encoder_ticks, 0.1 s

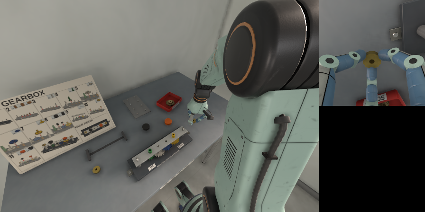R joints 41 3 122 10 47 -92, 273 -240 58, 0 -1 -100, 70 71 0, 23, tips 0 -19 146, 17 10 146, -17 10 147. Torso joints 165. Base. Camera 46 161 569, 58 -43 -69, -60 -80 0
2513,2084,3432,2158,2580,1000,23,0,-19,146,17,10,146,-17,10,147,165,0,0,2048

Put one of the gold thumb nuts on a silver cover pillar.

2483,2024,3446,2146,2627,934,9,0,-7,141,3,2,139,-2,1,139,165,0,0,2048
